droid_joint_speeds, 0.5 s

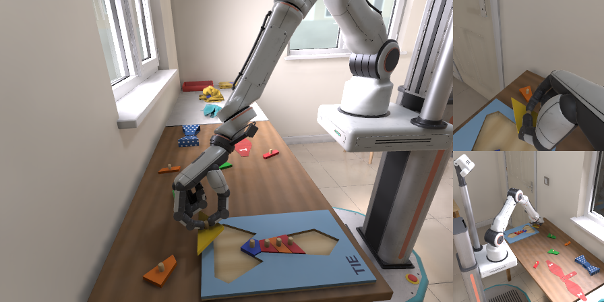R joints -29 44 103 -52 -20 85, 607 432 68, -14 43 -89, 94 34 1, 0, tips 25 50 154, 26 78 157, 10 64 89, -14 60 79, -31 60 72. Torso joints 535. Base. Camera 540 867 476, 2 -90 -43, -100 -1 -4

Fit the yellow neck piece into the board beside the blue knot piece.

[-0.12, 0.07, 0.09, 0.63, -0.08, -0.51, 1.00, 0.000, 0.000, 0.000, 0.000, 0.000, 0.000, 0.000, 0.000, 0.000, 0.000, 0.000, 0.000, 0.000, 0.000, 0.000, 0.000, 0.000, 0.000, 0.000]
